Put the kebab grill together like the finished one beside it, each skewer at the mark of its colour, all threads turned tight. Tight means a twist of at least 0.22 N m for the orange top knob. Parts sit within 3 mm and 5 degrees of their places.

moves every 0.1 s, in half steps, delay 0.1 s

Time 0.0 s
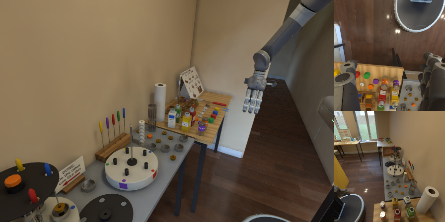C526 R630604501500600500461500408152t500408676i530590678m500590678r470590678e658455450

hold
B503500502
B511500506
B521500511
B531500517
B540501523
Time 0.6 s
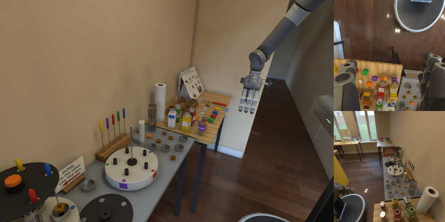C526 R618604502500600500463500407152t500408676i530590678m500590678r470590678e648455452

B548501527
R496500499 B555501529
B560502533
B564502536
B566502535
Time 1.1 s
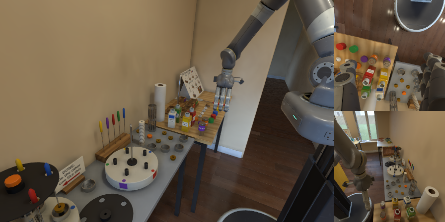C526 R575604504500600500475500403152t500408676i530590678m500590678r470590678e611455458

B565502535
B563502535
B560502533
R501500498 B556502530
B549501526
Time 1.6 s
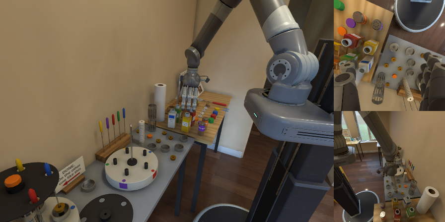C526 R527604499500600500488500401152t500408676i530590678m500590678r470590678e569455459

B541501521
B532501517
R504498501 B522501512
B511500505
hold
